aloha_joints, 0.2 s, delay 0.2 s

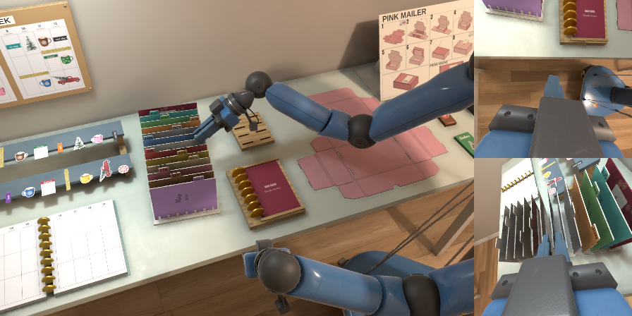R joints 23 32 80 33 -70 -24, 738 -374 134, 76 23 -61, 12 -97 -21, 13. L joints -7 36 81 35 -107 -66, 626 21 131, 3 -56 -83, -100 -5 0, 0. Torso joints 588. Base. Camera 759 470 1035, -10 -64 -77, -99 12 3
[-0.127, 0.633, 1.420, 0.617, -1.867, -1.153, 0.00, 0.405, 0.556, 1.402, 0.570, -1.226, -0.411, 0.14, 0.588, 0.000, 0.000, 0.000]

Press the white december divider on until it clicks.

[-0.127, 0.632, 1.420, 0.617, -1.867, -1.153, 0.00, 0.405, 0.556, 1.402, 0.570, -1.227, -0.411, 0.00, 0.588, 0.000, 0.000, 0.000]
